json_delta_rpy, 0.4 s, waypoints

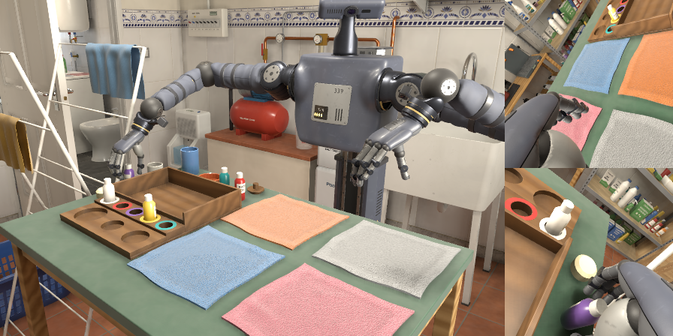R 487 -515 56, 0 0 -100, 99 -15 0, 52, tips 15 13 124, 21 80 125, 4 80 125, -13 81 121, -28 83 109. L 380 280 192, 0 0 -100, -77 64 0, 96, tips 15 12 123, 21 -106 124, 4 -106 125, -13 -107 122, -28 -104 102. Base. Camera 1237 634 507, -73 -61 -32, -64 77 -1

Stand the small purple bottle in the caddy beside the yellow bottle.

{"right": {"position": {"x": -0.2, "y": -0.1, "z": -0.3}, "rotation": {"roll": -0.1, "pitch": 0.0, "yaw": 0.0}, "grip": 0.29, "thumb": {"thumb_x": 0.0, "thumb_y": 12.7, "thumb_z": 0.0}, "index": {"index_x": 0.0, "index_y": -12.7, "index_z": 0.0}, "middle": {"middle_x": 0.0, "middle_y": -12.8, "middle_z": 0.0}, "ring": {"ring_x": 0.0, "ring_y": -12.7, "ring_z": 0.0}, "little": {"little_x": 0.0, "little_y": -12.8, "little_z": 0.0}}, "left": {"position": {"x": 0.7, "y": -0.6, "z": 0.3}}}
